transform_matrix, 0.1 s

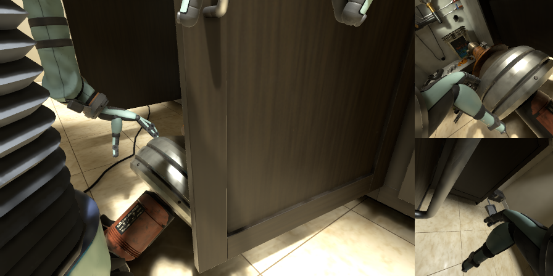R 438 77 499, 0 0 -100, 100 0 0, 81, tips 13 -10 103, 18 89 104, 3 90 105. L 146 406 216, 28 -18 -94, -73 -67 -9, 81, tips 13 11 103, 15 -96 101, 1 -98 103. Camera 438 -109 494, -19 89 -42, 98 20 -3
right matrix: -0.001 1.000 -0.003 0.438 1.000 0.001 -0.002 0.077 -0.002 -0.003 -1.000 0.499; gripper: 0.081; thumb: 0.013 -0.010 0.103; index: 0.018 0.089 0.104; middle: 0.003 0.090 0.105
left matrix: 0.618 -0.734 0.282 0.146 -0.719 -0.672 -0.178 0.406 0.320 -0.093 -0.943 0.216; gripper: 0.081; thumb: 0.013 0.011 0.103; index: 0.015 -0.096 0.101; middle: 0.001 -0.098 0.103

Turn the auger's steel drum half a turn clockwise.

right matrix: -0.001 1.000 -0.002 0.438 1.000 0.001 -0.001 0.077 -0.001 -0.002 -1.000 0.499
left matrix: 0.635 -0.732 0.247 0.149 -0.717 -0.678 -0.164 0.390 0.288 -0.073 -0.955 0.222; gripper: 0.078; thumb: 0.013 0.010 0.103; index: 0.018 -0.073 0.108; middle: 0.004 -0.075 0.106
